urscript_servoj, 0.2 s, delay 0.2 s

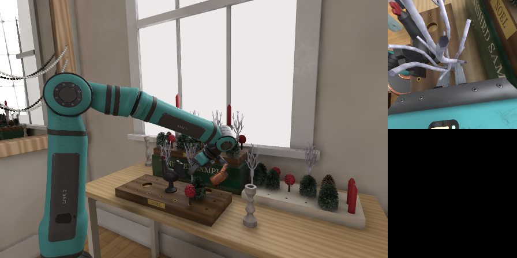R joints 29 1 113 33 94 48, 549 -129 118, -9 68 -73, 99 13 -1, 12. Camera -162 -694 445, 78 60 -15, 61 -79 -2
servoj([0.5033, 0.0208, 1.9661, 0.5841, 1.6447, 0.8359])
rq_move(227)

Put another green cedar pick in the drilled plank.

servoj([0.5031, 0.0211, 1.9678, 0.5847, 1.6425, 0.8347])
rq_move(185)
